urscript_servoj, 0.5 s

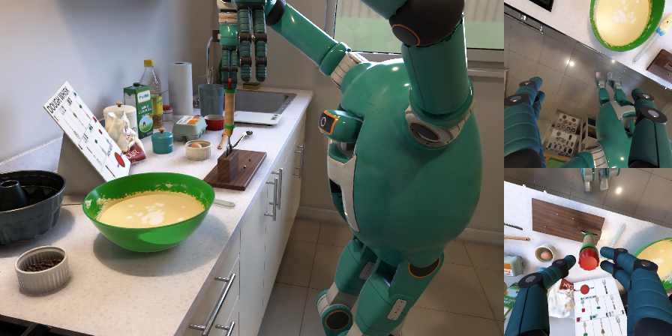R joints 126 64 -83 98 122 -98 -22, 410 -147 297, 1 0 -100, 10 100 0, 35, tips 0 -27 145, 12 26 146, -12 26 146. L joints 134 73 -87 79 122 -115 130, 424 279 400, 0 1 -100, 0 -100 -1, 126, tips 0 75 145, 12 -74 147, -12 -74 147. Torso joints 480. Base. Camera 522 978 497, -15 -92 -37, -99 15 2
servoj([2.2035, 1.1143, -1.4567, 1.7157, 2.1359, -1.7056, -0.3843]) # right
rq_move(184) # right
set_thumb([0.000, -0.027, 0.145]) # right
set_index([0.012, 0.026, 0.146]) # right
set_middle([-0.012, 0.026, 0.146]) # right
servoj([2.3443, 1.2673, -1.5235, 1.3806, 2.1249, -2.0093, 2.2645]) # left
rq_move(0) # left
set_thumb([0.000, 0.075, 0.145]) # left
set_index([0.012, -0.074, 0.147]) # left
set_middle([-0.012, -0.074, 0.147]) # left
set_torso([0.480])
set_base([0.000, 0.000, 0.0000])

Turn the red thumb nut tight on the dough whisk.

servoj([2.0766, 1.0858, -1.2855, 1.7031, 2.0680, -1.7893, -1.4680]) # right
rq_move(183) # right
servoj([2.3370, 1.2646, -1.5264, 1.3793, 2.1248, -2.0051, 2.2617]) # left
set_torso([0.481])
